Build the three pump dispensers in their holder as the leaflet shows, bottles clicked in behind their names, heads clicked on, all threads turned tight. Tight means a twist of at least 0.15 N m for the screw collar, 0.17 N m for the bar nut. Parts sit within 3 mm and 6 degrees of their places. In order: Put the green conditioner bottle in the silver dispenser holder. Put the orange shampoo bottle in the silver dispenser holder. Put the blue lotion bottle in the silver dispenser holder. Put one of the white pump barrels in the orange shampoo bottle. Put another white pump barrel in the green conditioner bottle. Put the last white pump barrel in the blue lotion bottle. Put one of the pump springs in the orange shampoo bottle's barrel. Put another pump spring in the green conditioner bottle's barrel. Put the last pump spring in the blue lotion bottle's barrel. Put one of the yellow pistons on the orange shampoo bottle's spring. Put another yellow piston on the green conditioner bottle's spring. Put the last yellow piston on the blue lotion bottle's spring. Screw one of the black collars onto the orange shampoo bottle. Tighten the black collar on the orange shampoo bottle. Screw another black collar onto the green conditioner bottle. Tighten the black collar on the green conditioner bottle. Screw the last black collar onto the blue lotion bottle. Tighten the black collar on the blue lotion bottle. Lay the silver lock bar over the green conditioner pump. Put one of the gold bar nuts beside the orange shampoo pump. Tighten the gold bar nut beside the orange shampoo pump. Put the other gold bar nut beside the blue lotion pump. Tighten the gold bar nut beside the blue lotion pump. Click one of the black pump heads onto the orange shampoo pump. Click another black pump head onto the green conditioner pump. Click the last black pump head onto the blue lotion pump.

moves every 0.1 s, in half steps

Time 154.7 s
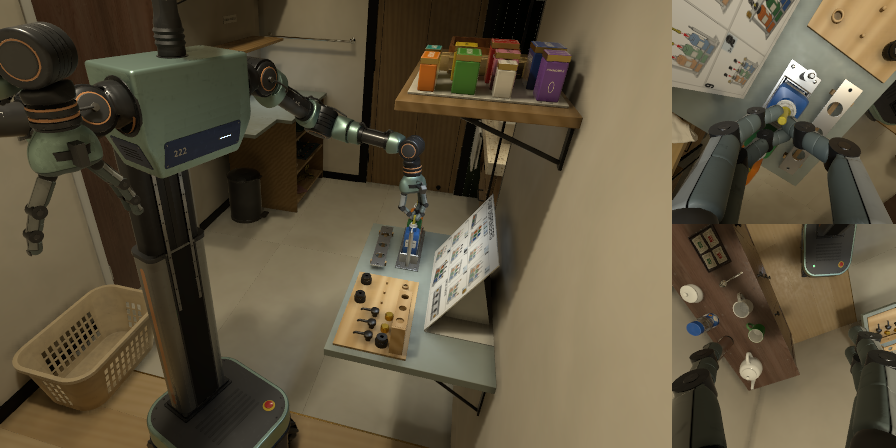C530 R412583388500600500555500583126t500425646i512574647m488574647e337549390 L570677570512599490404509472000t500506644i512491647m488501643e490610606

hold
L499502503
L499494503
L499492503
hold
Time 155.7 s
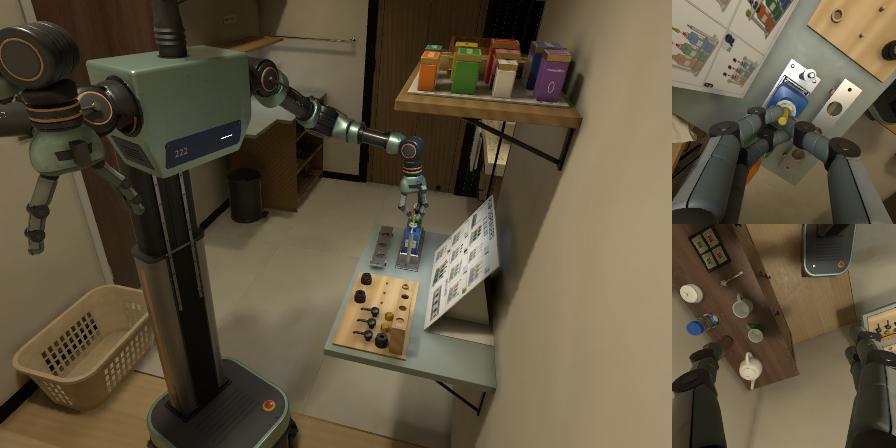C530 R413583388500600500555500583126t500425646i512574647m488574647e337549391 L570677571512599490404508472000t500507644i512492647m488501643e490609606

Lt500493497i500510495m500503498
Lt500501500i500499500m500499500
Lt500502500i500498500m500498500
Lt500503500i500498500m500497500
Lt500503499i500497499m500496500
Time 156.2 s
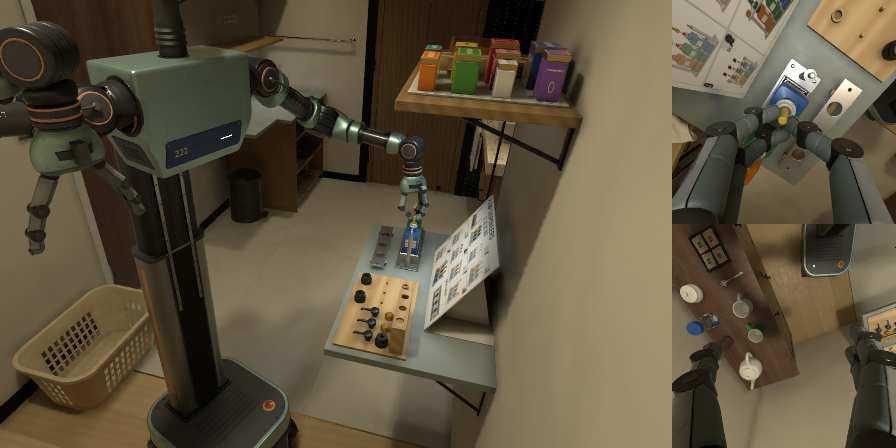C530 R413583388500600500555500583126t500425646i512574647m488574647e337549391 L570677571512599490404508472000t500510645i512488647m488499643e490609606

Lt500509500i500491499m500486502
Lt500509501m500485503
Li500495500m500487503
Lt500504501
L498496501m500496501
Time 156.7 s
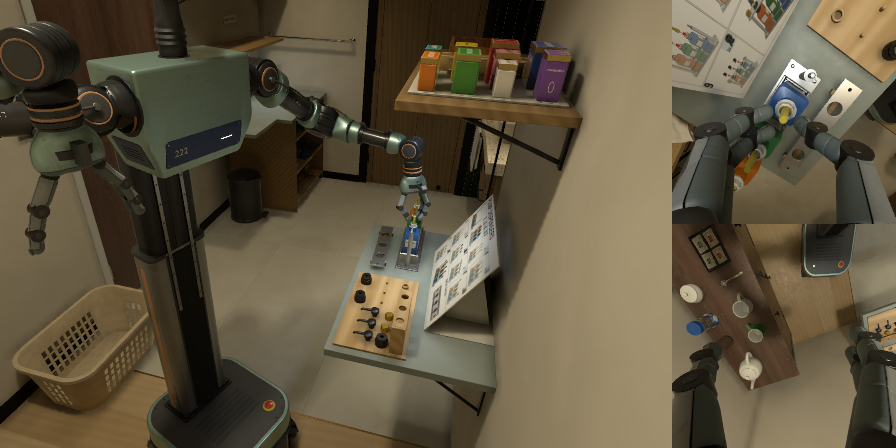C530 R413583388500600500555500583126t500425646i512574647m488574647e337549391 L570677571512599490404508472020t500519645i512481647m488483646e490609606

L499474504
L500444511
L506436528503500501500
L511446549503500503500
L520464574505500507500
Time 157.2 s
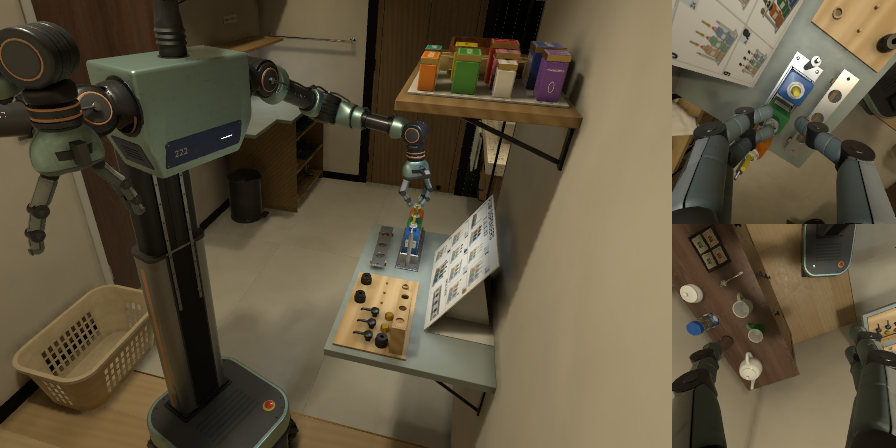C530 R413583388500600500555500583126t500425646i512574647m488574647e337549391 L572665578510599492404508472022t500520646i512481647m488482646e492599612

L526484593508500510500
L531502601510500511500
L531512601510500511500
L522522581508500510500
L514528557506500506500
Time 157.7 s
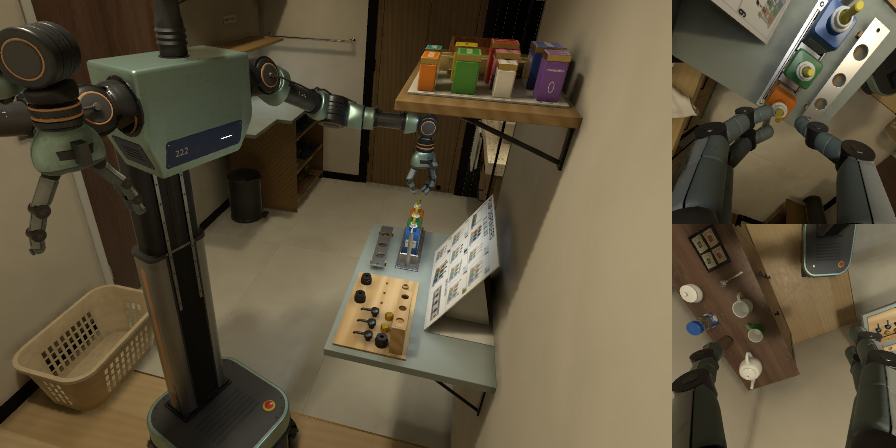C530 R413583388500600500555500583126t500425646i512574647m488574647e337549391 L579667601500600498404500472022t500520646i512481647m488482646e498600605

L506522528
L500508511
L497500503502500499500
hold
L497498499
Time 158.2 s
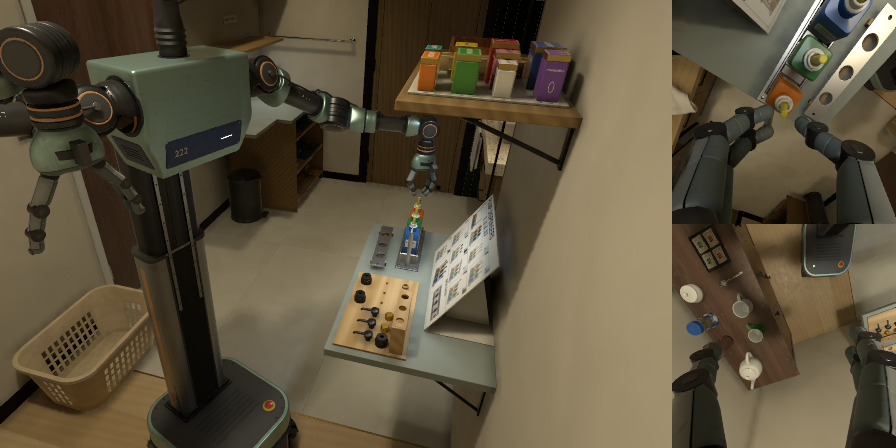C530 R413583388500600500555500583126t500425646i512574647m488574647e337549391 L579670604500600500404500472022t500520646i512481647m488482646e500602602

L500498500
L511502502
L527506505
L526508501
L513506500
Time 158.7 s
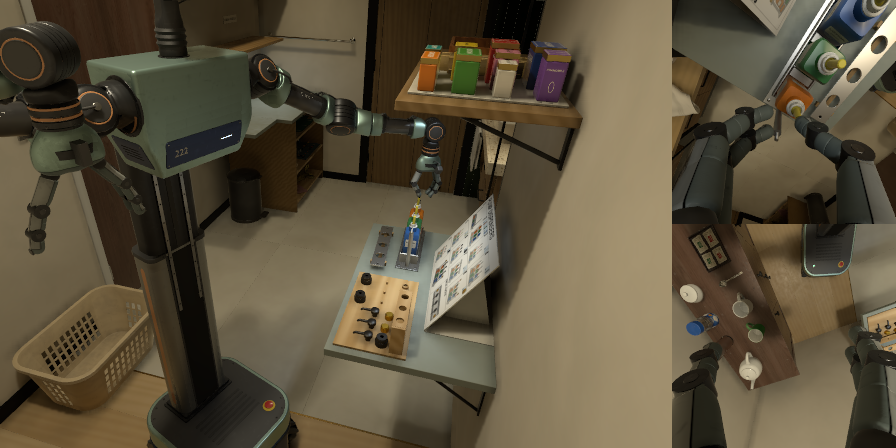C530 R413583388500600500555500583126t500425646i512574647m488574647e337549391 L584671604500600499404500472022t500520646i512481647m488482646e505602595

L501508502
L497510503
L495516504
L498524505
L499526504
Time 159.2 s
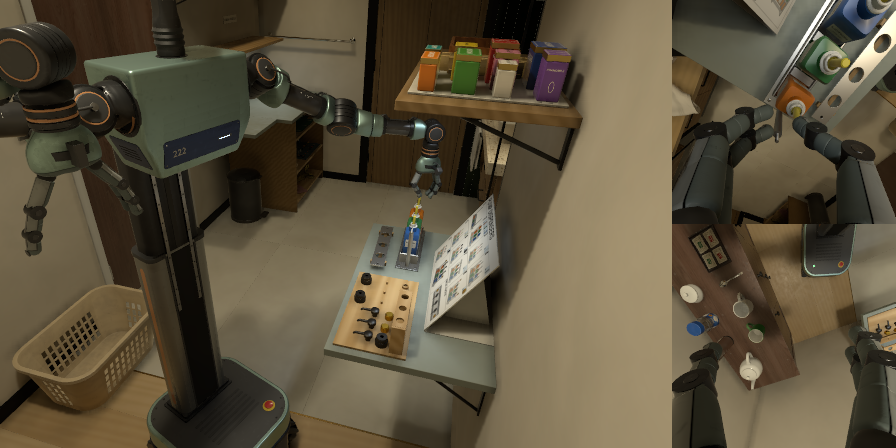C530 R412583387500600500555500583126t500425646i512574647m488574647e337549390 L584673605500600500404500472019t500517644i512481647m488482646e507602593

hold
L499504503t500505502
L497488503
L485482501t500505502
L469486496t500502501
